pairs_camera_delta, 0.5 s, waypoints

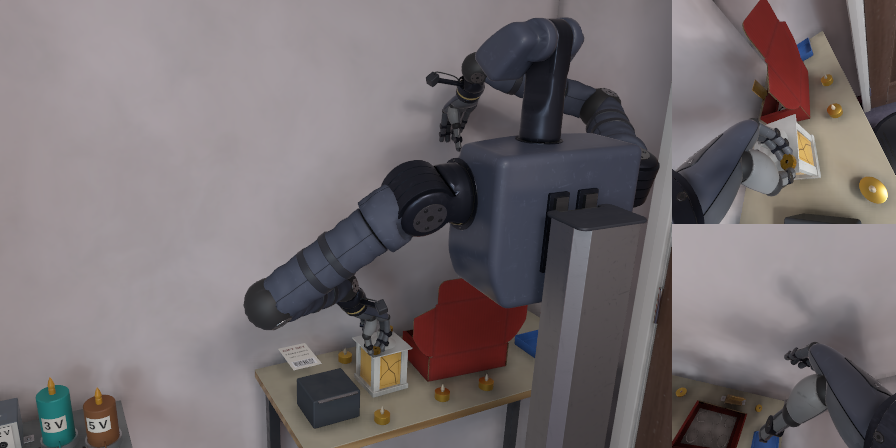R 295 -209 1665, -1 95 32, -16 -32 93, 96, tips 15 -12 123, 21 106 124, 4 106 125, -13 107 122, -28 104 102. L 96 303 1594, 0 95 32, -69 23 -69, 16, tips 14 -31 124, 24 -63 125, 6 -61 125, -9 -41 57, -21 -40 52. Camera 1721, 0 -95 -33

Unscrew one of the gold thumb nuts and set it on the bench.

R: position x=+1 y=+0 z=-1 rotation rx=+0.1 ry=+0.0 rz=+0.0 | L: position x=+2 y=+0 z=+0 rotation rx=+0.6 ry=-53.7 rz=-18.1 grip=-14 thumb thumb_x=+3 thumb_y=-18 thumb_z=-6 index index_x=-1 index_y=+7 index_z=-2 middle middle_x=-1 middle_y=+8 middle_z=-3 ring ring_x=-1 ring_y=-2 ring_z=-1 little little_x=+0 little_y=-1 little_z=-1
